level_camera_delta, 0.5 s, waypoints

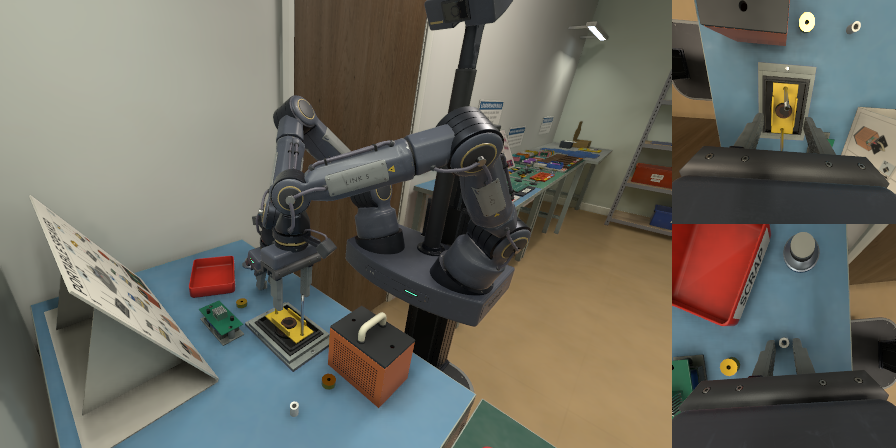R -158 478 694, -23 95 23, 71 0 71, 25. L -68 394 526, 0 100 0, -71 0 -71, 58. Base. Camera 499, 2 40 92, 100 -6 0

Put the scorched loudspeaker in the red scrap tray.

R499397500500500500500 L500552500 B500500500
